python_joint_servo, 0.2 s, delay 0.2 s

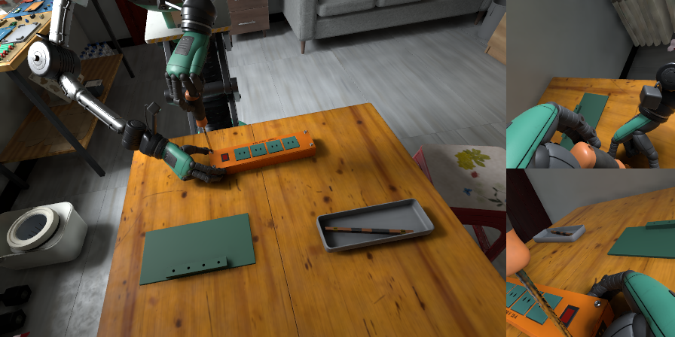R joints 40 35 -66 85 103 -19 4, 475 31 705, -24 80 -55, 96 27 -1, 68, tips 15 7 124, 23 92 125, 6 90 125, -10 43 56, -22 42 51. L joints 128 36 -127 124 61 -40 66, 451 24 896, 3 3 -100, -79 61 0, 24, tips 16 -27 124, 23 -65 125, 6 -67 126, -10 -43 56, -21 -38 54. Torso joints 217. Base. Camera 969 127 1237, -64 1 -77, 13 99 -10
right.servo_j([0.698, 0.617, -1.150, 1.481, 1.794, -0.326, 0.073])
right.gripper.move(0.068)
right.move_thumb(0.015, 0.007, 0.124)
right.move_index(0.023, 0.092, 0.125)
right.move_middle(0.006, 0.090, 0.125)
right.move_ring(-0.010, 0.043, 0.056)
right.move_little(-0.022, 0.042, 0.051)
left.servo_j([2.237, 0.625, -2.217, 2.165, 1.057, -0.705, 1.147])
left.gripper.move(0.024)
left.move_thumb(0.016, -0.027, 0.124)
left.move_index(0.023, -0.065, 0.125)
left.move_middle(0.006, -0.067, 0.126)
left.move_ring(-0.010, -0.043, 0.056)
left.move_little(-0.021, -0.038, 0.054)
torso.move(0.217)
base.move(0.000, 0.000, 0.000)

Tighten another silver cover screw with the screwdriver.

right.servo_j([0.699, 0.614, -1.149, 1.476, 1.798, -0.333, 0.068])
right.gripper.move(0.054)
right.move_thumb(0.015, 0.036, 0.120)
right.move_index(0.023, 0.076, 0.125)
right.move_middle(0.006, 0.075, 0.123)
right.move_little(-0.021, 0.042, 0.051)
left.servo_j([2.230, 0.682, -2.263, 2.045, 1.679, -0.433, 0.098])
left.gripper.move(0.009)
left.move_thumb(0.017, -0.054, 0.115)
left.move_index(0.022, -0.054, 0.121)
left.move_middle(0.006, -0.052, 0.120)
left.move_ring(-0.011, -0.043, 0.055)
left.move_little(-0.020, -0.038, 0.054)
